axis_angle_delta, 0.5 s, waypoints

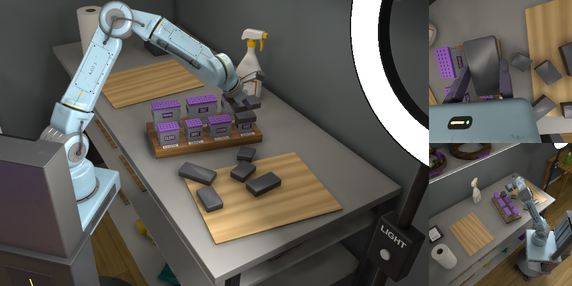R 369 -511 192, 39 -47 -79, -82 -56 -7, 53. Base. Camera -869 -665 936, 79 17 -59, 23 -97 3

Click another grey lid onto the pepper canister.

position: 10.6 5.3 -1.1; rotation: -0.27 -0.49 -0.83 0.3; gripper: 4.4
base: 0.0 0.0 0.0
